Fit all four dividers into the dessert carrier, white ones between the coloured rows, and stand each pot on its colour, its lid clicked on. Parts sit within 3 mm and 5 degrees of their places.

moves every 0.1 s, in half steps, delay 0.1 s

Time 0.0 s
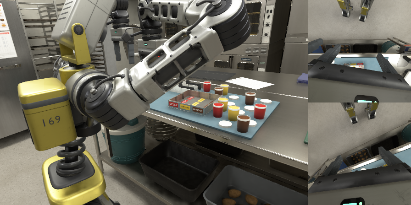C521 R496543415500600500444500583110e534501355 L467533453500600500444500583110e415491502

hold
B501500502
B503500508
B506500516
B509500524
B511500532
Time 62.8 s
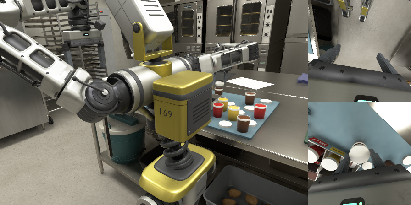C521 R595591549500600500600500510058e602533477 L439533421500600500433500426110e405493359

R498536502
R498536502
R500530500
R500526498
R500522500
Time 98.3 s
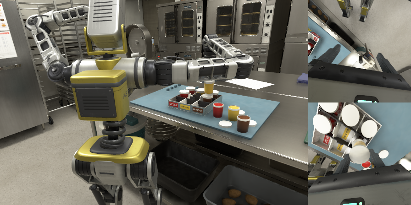C521 R567576514500600500600500509058e581542447 L433533504500600500401500516110e362493500

R443512540
R463514527
R482510513
hold
hold
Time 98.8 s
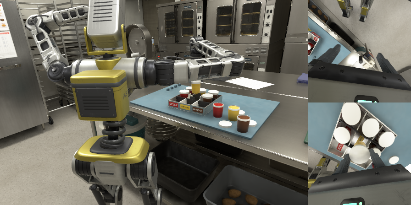C521 R553579524500600500600500509058e579544459 L433533504500600500401500516110e362493500

hold
hold
R500522502
R500548502
R500564500
R500570500
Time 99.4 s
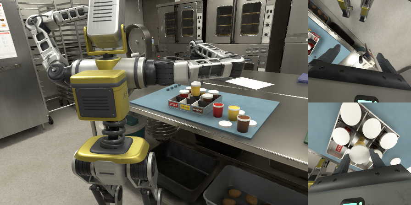C521 R554584524500600500600500509058e579545458 L433533504500600500401500516110e362493500

R500556500
R500534500
R500516500
R500506500500500500510
R500502500500500500509
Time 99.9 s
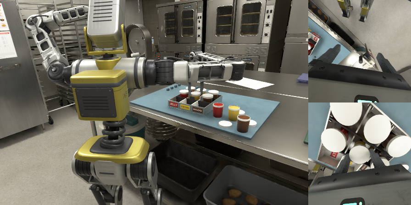C521 R553597524500600500600500509058e580548457 L433533504500600500401500516110e362493500

hold
hold
R500496500
R500482500
R503468495
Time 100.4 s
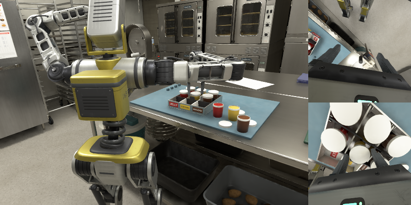C521 R554596524500600500600500509067e580548457 L433533504500600500401500516110e362493500

R517470476500502500500
R534482453
R550490437500504500500
R559498425500506500500
R560500419500506500500
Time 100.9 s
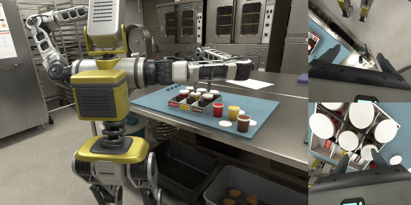C521 R562590513500600500600500507067e581545446 L433533504500600500401500516110e362493500

R560500419498506500500
R560500421498506500500
R562500419500504500500e482484412
R562500419500504500500e476488414
R560500421500506500500e474490425
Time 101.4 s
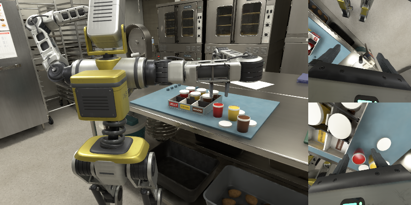C521 R579591490500600500600500502067e579540420 L433533504500600500401500516110e362493500

R560500421500506500500
R560500419498506500500
R560500419498506498500
R560500423500506498500
R555502430500506500500
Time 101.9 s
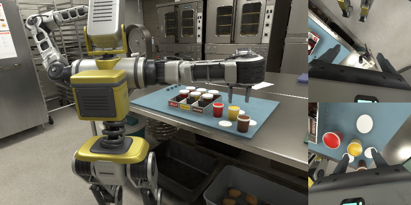C521 R595591467500600500600500496067e570536401 L433533504500600500401500516110e362493500

R545504441e480502470
R527516464
R512524486
R502518498
R500506500
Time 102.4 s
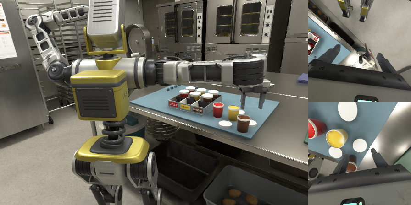C521 R604594456500600500600500494067e566536395 L433533504500600500401500516110e362493500

hold
hold
R500520500
R502542500
R502560500
R500570500e507508509
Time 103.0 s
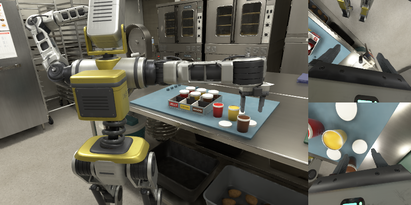C521 R604599456500600500600500494067e566536395 L433533504500600500401500516110e362493500

R500562500e507512509
R500542500
R500520500
R500506500
hold
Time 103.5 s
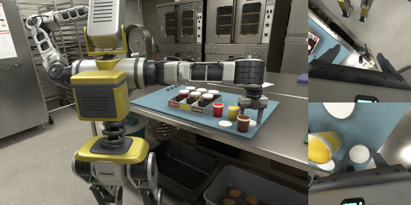C521 R604613456500600500600500494067e568538397 L433533504500600500401500516110e362493500

hold
R498500500500500500460
R498500500500500500460
R500500500500500500460
R500500500500500500490
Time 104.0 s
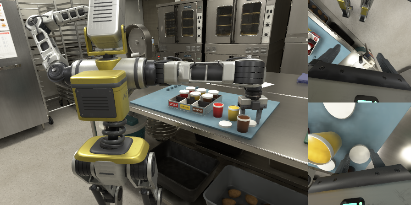C521 R604613457500600500600500494058e568538397 L433533504500600500401500516110e362493500

R500486500500500500490
R500462500500500500490
R496436503
R491412509e492498489
R482410519
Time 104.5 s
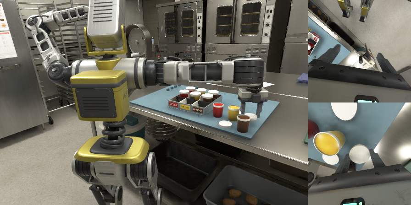C521 R603602457500600500600500494058e567536396 L433533504500600500401500516110e362493500

R468428531
R461456540
R461482540
R465502537
R466512535
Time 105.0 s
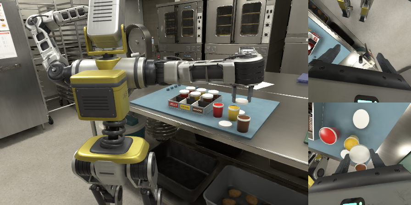C521 R594589466500600500600500494058e568536398 L433533504500600500401500516110e362493500

R473512526
R487506512
hold
hold
R500518502
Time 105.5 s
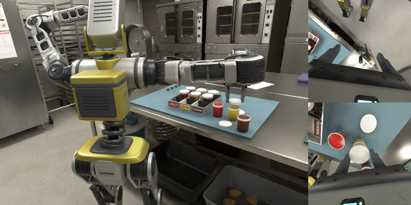C521 R590591470500600500600500494058e570536401 L433533504500600500401500516110e362493500

R498534502
R498536500e503508504
R500528500
R500524500
R500522500
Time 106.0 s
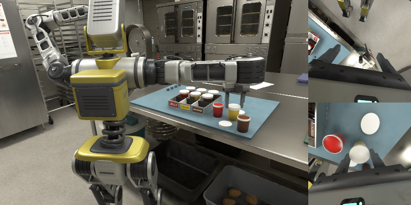C521 R590598471500600500600500494058e571537402 L433533504500600500401500516110e362492500

R500518500
hold
hold
R500494500
R500466500
R498428502500502500500
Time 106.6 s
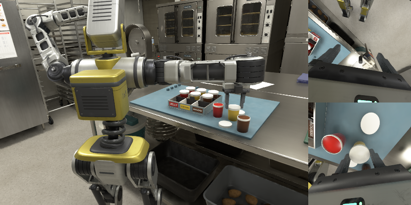C521 R590598471500600500600500494058e571537402 L432533504500600500401500516110e362493500

R491406505
R469416524e513506522
R447440543e524514543
R431464556
R420482563
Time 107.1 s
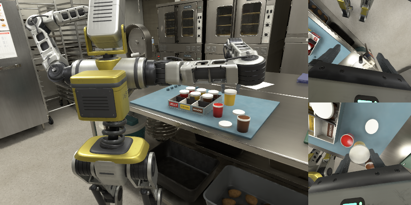C521 R583578476500600500600500493058e573538406 L433533504500600500401500516110e362493500

R416494564
R416500566
R416500566
R416500564
R416502564
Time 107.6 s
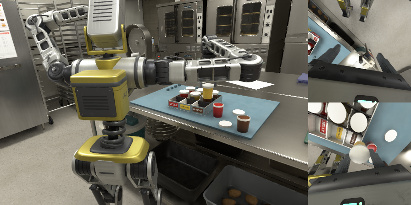C521 R561576494500600500600500493058e581540428 L433533504500600500401500516110e362493500

R421506561
R438512549
R458514532
R480510515
R495504505
